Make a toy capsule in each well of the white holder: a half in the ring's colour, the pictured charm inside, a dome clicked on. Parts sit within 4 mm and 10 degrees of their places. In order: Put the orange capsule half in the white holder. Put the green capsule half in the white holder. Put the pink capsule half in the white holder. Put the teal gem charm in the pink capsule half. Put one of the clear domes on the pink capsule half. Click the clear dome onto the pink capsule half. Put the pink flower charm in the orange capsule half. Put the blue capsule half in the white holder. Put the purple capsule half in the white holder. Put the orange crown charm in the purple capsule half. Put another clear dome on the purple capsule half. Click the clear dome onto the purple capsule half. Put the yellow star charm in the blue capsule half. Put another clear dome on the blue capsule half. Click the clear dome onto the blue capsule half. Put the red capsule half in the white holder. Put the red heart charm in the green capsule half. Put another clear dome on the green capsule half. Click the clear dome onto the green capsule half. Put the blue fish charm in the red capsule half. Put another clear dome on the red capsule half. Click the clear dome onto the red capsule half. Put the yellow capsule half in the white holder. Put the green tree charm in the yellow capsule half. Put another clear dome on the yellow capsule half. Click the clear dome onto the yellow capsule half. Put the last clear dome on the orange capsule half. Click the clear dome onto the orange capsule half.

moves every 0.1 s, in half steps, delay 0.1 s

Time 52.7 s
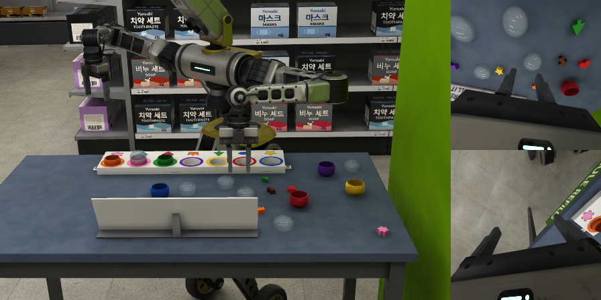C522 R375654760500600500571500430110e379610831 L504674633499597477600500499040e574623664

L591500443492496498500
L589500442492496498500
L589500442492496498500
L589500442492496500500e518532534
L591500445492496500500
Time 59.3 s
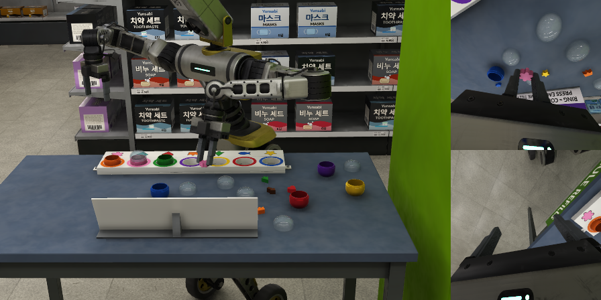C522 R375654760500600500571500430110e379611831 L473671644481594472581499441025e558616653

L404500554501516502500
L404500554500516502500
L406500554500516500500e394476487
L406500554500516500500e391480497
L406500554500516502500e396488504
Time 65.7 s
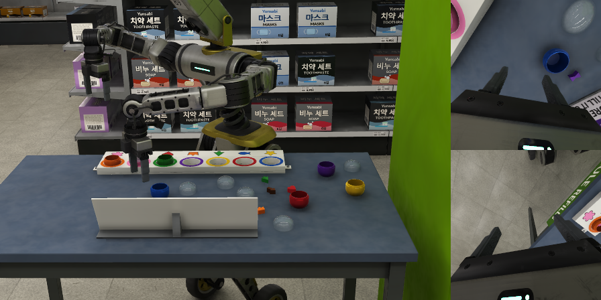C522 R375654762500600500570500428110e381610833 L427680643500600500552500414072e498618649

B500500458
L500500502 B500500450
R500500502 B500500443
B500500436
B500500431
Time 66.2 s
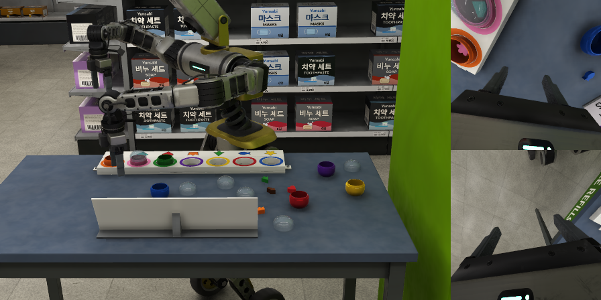C522 R376654782500600500557500418110e394611851 L407680656500600500537500407072e478618650

L500500502 B500500427
B500500423
B500500421
B500500421
R502500500 B500500421
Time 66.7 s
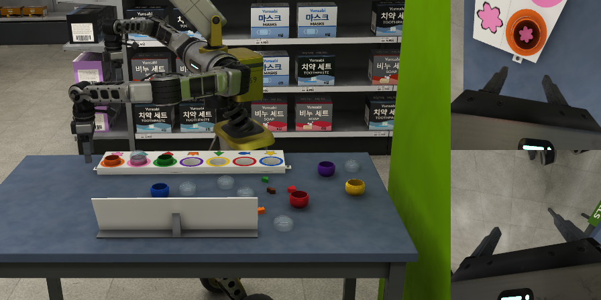C522 R386654814500600500531500405110e422611875 L379680685500600500509500400072e446618658

B500500423
B500500426
B500500430
B500500435
B500500442
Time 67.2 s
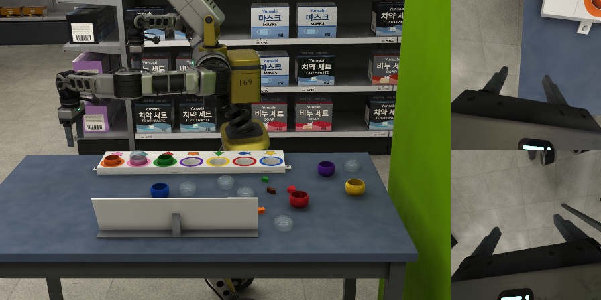C522 R404654842500600500502500400110e456611891 L361680721500600500480500402072e417618676

R498500500 B500500449
L499500498 B500500457
B500500466
B500500475
R499500498 L500500498 B500500484
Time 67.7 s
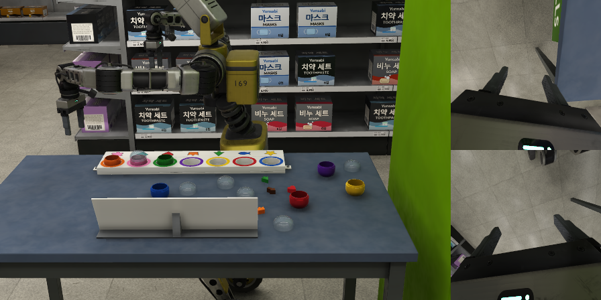C522 R420654857500600500484500401110e480611895 L355680746500600500462500407072e402618691

B501500493
L500500498 B508500498
B522500497
B537500494
B548500491
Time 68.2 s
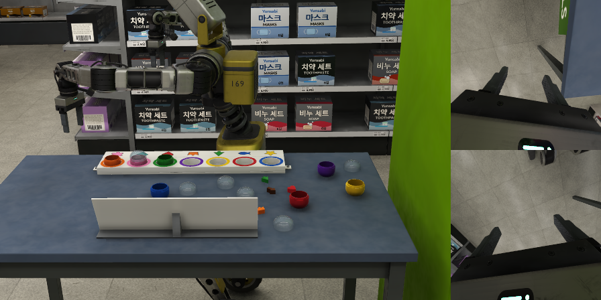C522 R419653860500600500481500402110e480611896 L351680750500600500459500409072e395618694

B555500490
B556499490
B552499491
B543500492
B530500494
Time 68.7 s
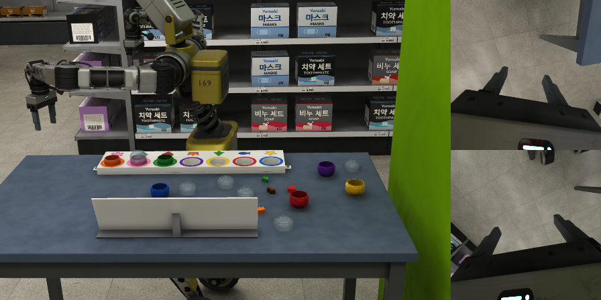C522 R393654867500600500477500403110e456611901 L321680760500600500456500410072e365618703

B515500497
B503500502
B499500508
B499500514
B500500521
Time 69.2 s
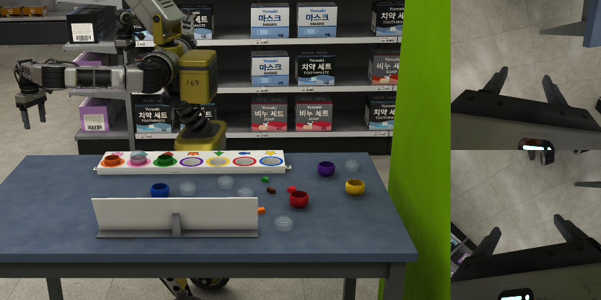C522 R386654869500600500477500403110e448611902 L314680762500600500456500410072e356618704

R498500500 L499500498 B500500529
B500500536
B500500543
B501500549
B501500554
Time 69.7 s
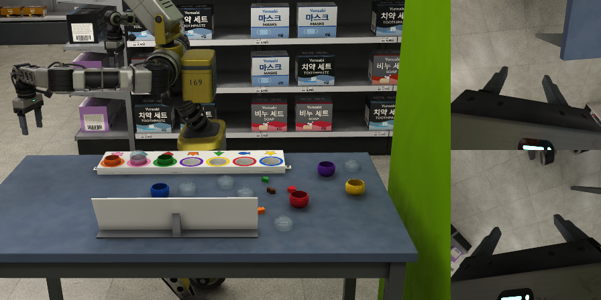C522 R375654860500600500489500401110e433610901 L316680745500600500467500406072e366618693

R499500498 B500500559
L500500498 B500500564
B500500569
B500500573
B500500576
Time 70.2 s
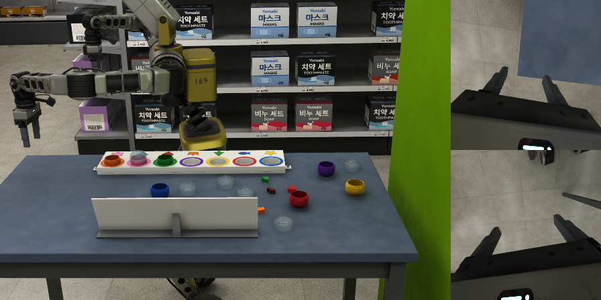C522 R356654840500600500512500401110e403610893 L326680714500600500490500401072e386618675

R500500500 L502500500 B500500578
B500500580
B500500582
B500500583
B500500583
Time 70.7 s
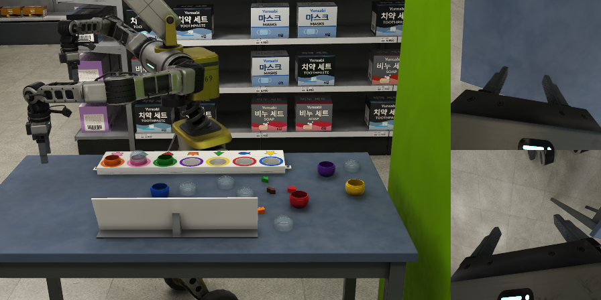C522 R340654808500600500542500409110e369610873 L349680679500600500520500402072e419618660

B500500582
B500500581
B500500579
B500500576
B500500573
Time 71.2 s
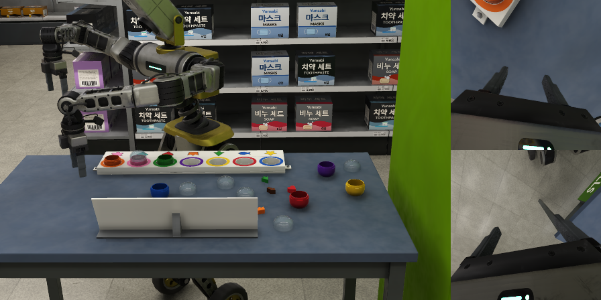C522 R335654772500600500568500426110e342610842 L383680652500600500549500413072e455618655

B500500570
B500500566
B500500562
B500500556
B500500550
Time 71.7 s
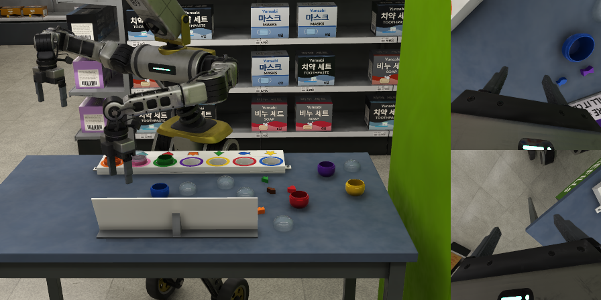C522 R339654741500600500585500447110e327610811 L417680638500600500570500429072e486618660

R500500502 L498500500 B500500544
B500500538
B500500532
B500500525
B500500517
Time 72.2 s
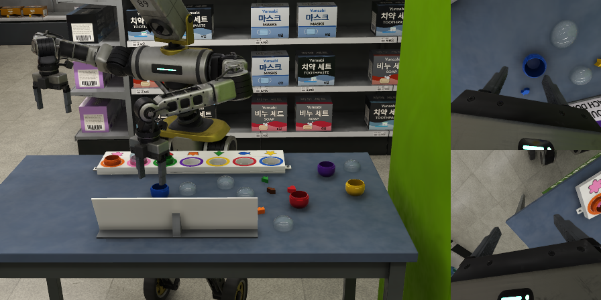C522 R346654724500600500592500461110e323610791 L439680634500600500581500441072e503618667

R500500502 L498500501 B500500510
hold
hold
L498516500
L498532501
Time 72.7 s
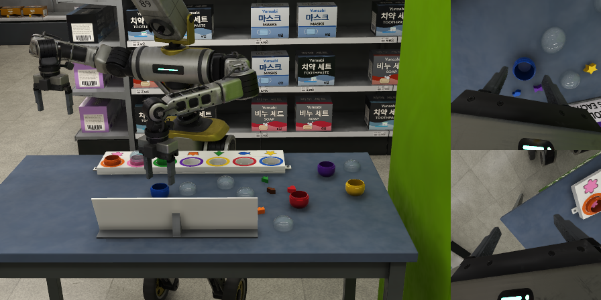C522 R347654720500600500593500464110e322610787 L444680634500600500583500444072e507618669

L498536501
L500530500
L500520500
L502510499
hold
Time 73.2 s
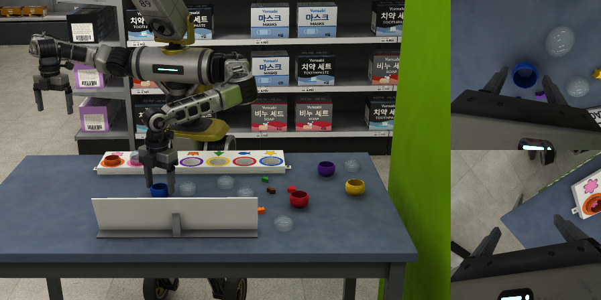C522 R347654720500600500593500464110e322611787 L443688634500600500583500444072e506622669

hold
L500500500500500500477
hold
hold
hold
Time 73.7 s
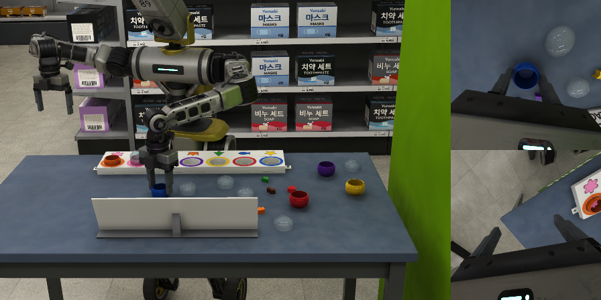C522 R347654720500600500593500464110e322611787 L444688634500600500583500444053e506622669

L500496500
L500480502
L503462503
L527444515500498500500
L552436530500494500500e561464511
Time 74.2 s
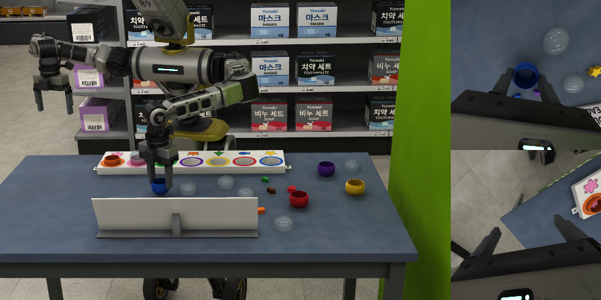C522 R347654720500600500593500464110e322611787 L445682635500600500583500444052e507621669

L575452544500492500500e587468522
L589476554502494500500
L595492555502494500500
L597498556502494499500
L597502556502494499500
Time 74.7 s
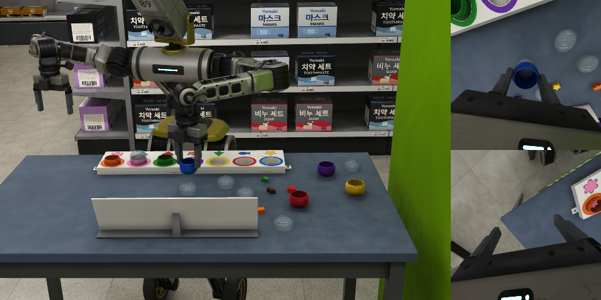C522 R347654720500600500593500464110e322611787 L467673648499600500586501449052e531615676

L597502556500494498500
L599500556500494498500
L599500556502494500500
L597502558502494500500
L597502558500494498500
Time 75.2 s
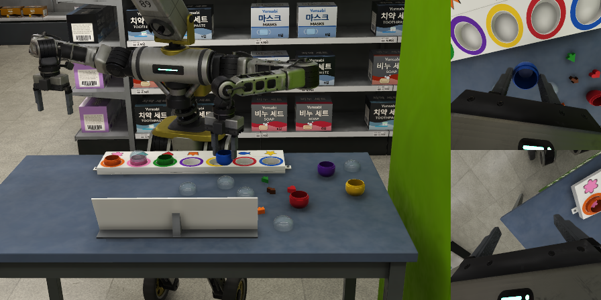C522 R347654720500600500593500464110e322611787 L494673663499600500589501454052e556619694

L597500556500494498500
L598500554500494498500
L597502556502494499500
L591506554502494500500e528536617
L570518541500494500500e512536590
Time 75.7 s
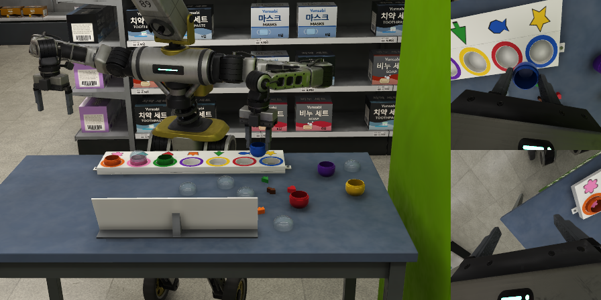C522 R347654720500600500593500464110e322611787 L520674678499600500592501460052e572627724

L544528524e503522554
L520524509
L505514503
L500506500
hold
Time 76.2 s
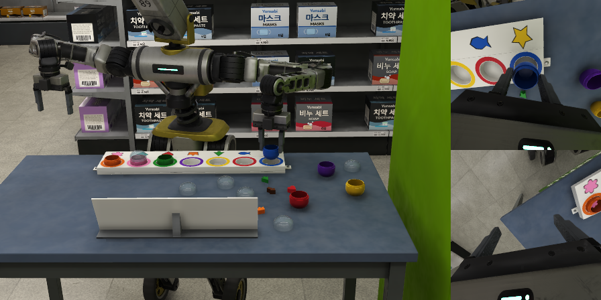C522 R347654720500600500593500464110e322610787 L529679683500600500592500461052e574632738

hold
L500514502
L500528502
L500532502
L501528502
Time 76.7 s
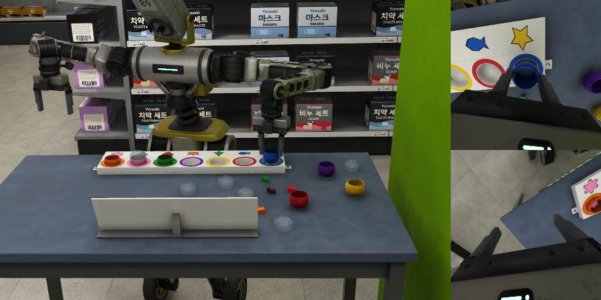C522 R347654720500600500593500464110e322610787 L529683683500600500592500462052e574632739

L500518500
L500514500502500500518
L500514500
hold
hold
